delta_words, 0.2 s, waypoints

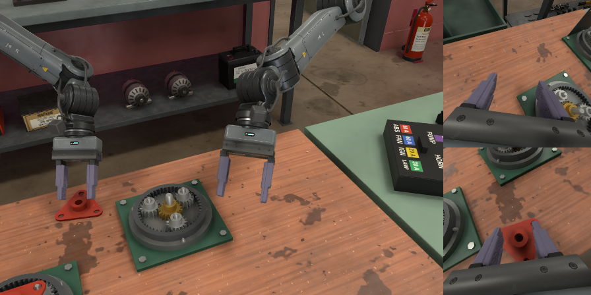R -314 616 656, 2 69 -72, -100 0 -3, 52. L 39 530 567, -16 67 -73, -98 0 22, 70. Base. Camera 658, 0 60 80, 100 0 0

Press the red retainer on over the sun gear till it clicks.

R down 12 near 1 tipaway 0 L right 0 B500500500
